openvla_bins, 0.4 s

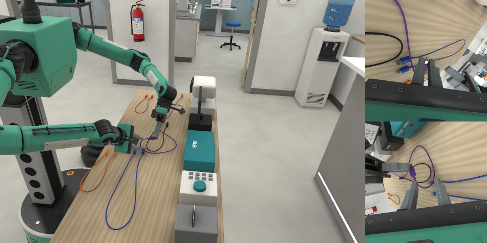R -183 91 1066, 44 25 86, -10 97 -23, 32. L -120 62 1162, -23 95 -21, 8 -20 -98, 8. Base. Camera 1573, 4 -85 -52

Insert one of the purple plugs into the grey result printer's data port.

129 130 130 128 129 127 74 117 148 93 120 152 139 0 128 128 128
